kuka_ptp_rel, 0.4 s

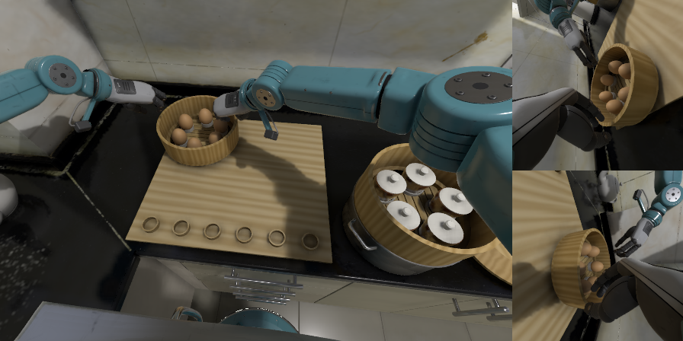R joints 94 -2 -106 59 83 -26 -34, 621 122 113, 57 1 -82, -2 100 0, 22, tips 15 28 124, 21 66 125, 4 65 125. L joints 75 63 -74 85 96 -37 -63, 615 353 125, 48 17 -86, -40 91 -5, 22, tips 15 -28 125, 21 -65 126, 4 -66 126. Torso joints 289. Base. Head 6 54. Camera 147 8 534, 58 6 -81, 11 -99 0

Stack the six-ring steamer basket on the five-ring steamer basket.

R: PTP_REL {A1 0.12, A2 0.04, A3 -0.02, A4 0.15, A5 -0.09, A6 -0.03, A7 0.19}
R: GRIP(21.8)
L: PTP_REL {A1 -1.99, A2 -3.15, A3 4.88, A4 -7.98, A5 13.95, A6 -9.40, A7 -27.34}
L: GRIP(21.7)
